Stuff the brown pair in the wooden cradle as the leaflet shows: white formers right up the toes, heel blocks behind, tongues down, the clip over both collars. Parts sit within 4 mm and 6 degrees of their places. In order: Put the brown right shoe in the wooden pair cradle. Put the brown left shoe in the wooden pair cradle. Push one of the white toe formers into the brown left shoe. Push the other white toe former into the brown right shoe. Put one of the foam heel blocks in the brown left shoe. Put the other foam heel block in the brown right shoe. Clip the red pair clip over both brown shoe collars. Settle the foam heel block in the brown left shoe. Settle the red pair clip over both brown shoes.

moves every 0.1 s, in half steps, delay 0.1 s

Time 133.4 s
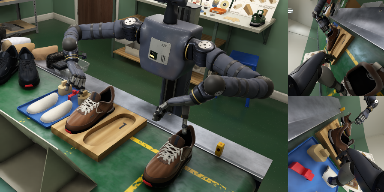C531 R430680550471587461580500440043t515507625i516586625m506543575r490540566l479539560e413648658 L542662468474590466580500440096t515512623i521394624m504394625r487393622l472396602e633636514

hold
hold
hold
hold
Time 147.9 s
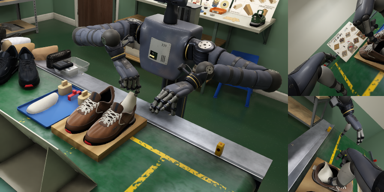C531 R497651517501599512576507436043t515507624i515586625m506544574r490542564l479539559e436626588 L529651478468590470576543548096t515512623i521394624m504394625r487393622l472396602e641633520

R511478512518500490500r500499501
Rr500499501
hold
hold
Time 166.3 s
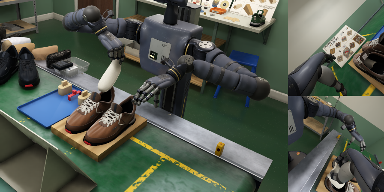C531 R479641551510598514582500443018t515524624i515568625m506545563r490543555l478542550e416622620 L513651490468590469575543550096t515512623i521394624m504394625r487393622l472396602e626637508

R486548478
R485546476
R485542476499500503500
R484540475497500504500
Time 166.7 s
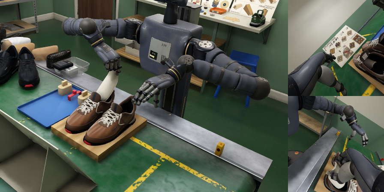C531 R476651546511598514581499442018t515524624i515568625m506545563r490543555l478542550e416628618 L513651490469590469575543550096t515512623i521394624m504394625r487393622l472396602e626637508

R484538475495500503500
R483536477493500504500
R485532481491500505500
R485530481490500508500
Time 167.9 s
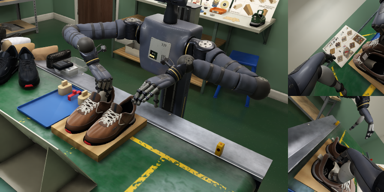C531 R466672534492599486583499444018t515524624i515568625m506545563r490543555l478542550e415637622 L513651490469590469575543550096t515512623i521394624m504394625r487393622l472396602e626636508

R492524490482498510500
R492520490486500508500
R495512496491500505500
hold
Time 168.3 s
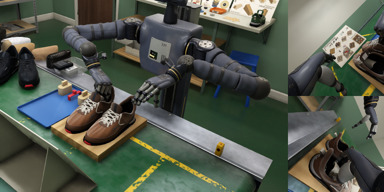C531 R465677531485596475584498445018t515524624i515568625m506545563r490543555l478542550e415639625 L513651490469590469575543550096t515512623i521394624m504394625r487393622l472396602e626636508

R500500500
hold
hold
hold
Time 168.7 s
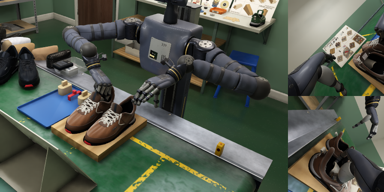C531 R465677531485595474584498445018t515524624i515568625m506545563r490543555l478542550e414639625 L513651490468590469575543550096t515512623i521394624m504394625r487393622l472396602e626636508

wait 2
R500498500t501510498i501490497 L500498500
Rt500503500i500497500
Rt500499500i500501500
Rt500498500i500502500
Rt500497500i500503500
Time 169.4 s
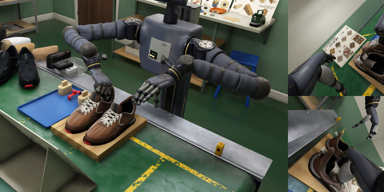C531 R465677531485595474584498445020t515522624i515570626m506545563r490543555l478542550e415639625 L513651490468590469575543550096t515512623i521394624m504394625r487393622l472396602e626636508

R500496500 L496500505
R500478500t500497500 L469500522
R501456502 L441500542
R504440507t500500499i500501500m500499503r500499502l500499501 L428502551500502500500
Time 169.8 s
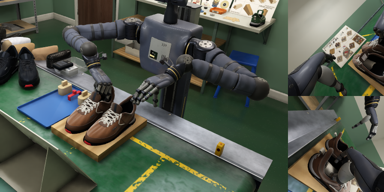C531 R465673531485595474584498445024t515520624i515572626m506545563r490543555l478542550e414637624 L509651493468590469575543550096t515512623i521394624m504394625r487393622l472396602e618638504

R503430514t500501500m500499506r500498506l501498505 L427500554
R496438530499502503500r500499504l500499504 L429498553
R480456547497504504500m500500506r500497504l501498504e489472547 L429498553
R460478565496504505500m500500505r500499505l500499504 L427500554499502498500
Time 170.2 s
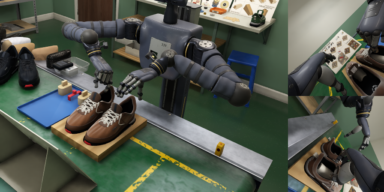C531 R464660536484595473583499444023t515520624i515573626m506544569r490541560l478540554e413631629 L493651504468590470576543549096t515512623i521394624m504394625r487393622l472396602e595641498

R448496576494504506500m500500502l501499504 L427500554e395498491
R446506577492504507500m500500502 L427500554e397496499
R449512573492506507500m500500502r500500502l500500502 L429500553e400496505
R455522563494504506500l500500501 L428500551e405494509
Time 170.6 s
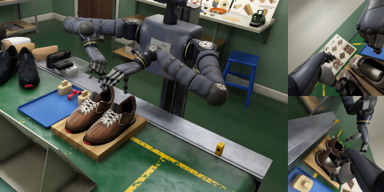C531 R453659552479593469581499442023t515520624i515573626m506544572r490540565l479539559e411632651 L477651516469590470576543548096t515512623i521394624m504394625r487393622l472396602e573640497

R464540554497502504500e509512579 L428502551500502500500
R475558534 L428498551
R487572518 L436500549
R497550506 L462502530
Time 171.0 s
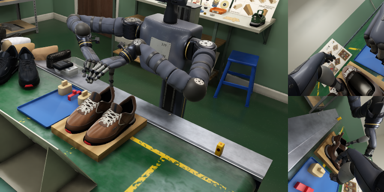C531 R447669562476591467580500440023t515520624i515573626m506543574r490540566l479539559e413636664 L462651527469590470577543548096t515512623i521394624m504394625r487393622l472396602e553639502

R500516500 L486500508
hold
hold
L501500502
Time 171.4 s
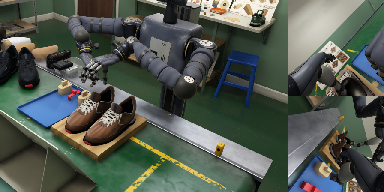C531 R446674562476591467580500440023t515520624i515573626m506543574r490540566l479539559e413636664 L458652529468590470577543548096t515512623i521394624m504394625r487393622l472396602e551639503

hold
R498500501 L499500503
R498500501 L497498504
hold
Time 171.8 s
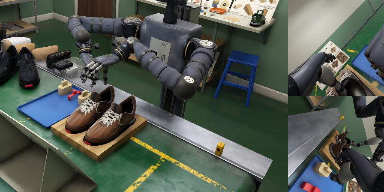C531 R446674562476591467580500440023t515520624i515573626m506543574r490540566l479539559e413636665 L458652530468590470577543548096t515512623i521394624m504394625r487393622l472396602e551639503

hold
hold
hold
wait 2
R499502498i500497499 L500506500
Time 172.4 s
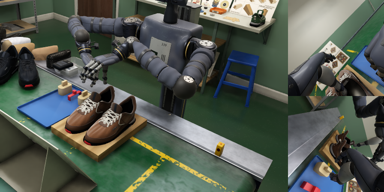C531 R446674562476591467580500440023t515520624i515573626m506543574r490540566l479539559e413636665 L458651530468590470577543548096t515512623i521394624m504394625r487393622l472396602e550639503

R494518494t500505500i500493499 L500536500
R491536487i500494500 L503568501
R490540485 L503580501
R492536486t500504500i500496500 L501578502
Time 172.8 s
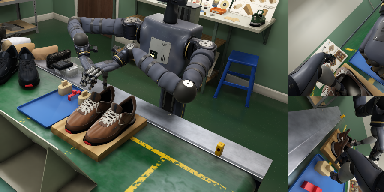C531 R444680560476592468580500440016t515525624i515567626m506543574r490540566l479539559e413639663 L458663530468590470577543548096t515512623i521394624m504394625r487393622l472396602e552646503

R494530489t500504500i500494500 L501566502e510532501
R493524492e499506494 L499554498
R495512496t500504500i501495500 L492536490497500504500
Rt500504500i501494500 L484522484495500507500
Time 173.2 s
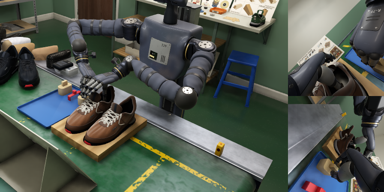C531 R443685558476591468580500440009t515529624i515562626m506544574r490540566l479539559e413640662 L457675530467589469576544547096t515512623i521394624m504394625r487393622l472396602e554652504

Rt500504500i501494500 L480512479493500508500
R500500500t500504500i500495500 L478506476493500508500
Rt500502500i500495500 L477504474493500508500
Rt500504499i500495498 L478502473492500507500
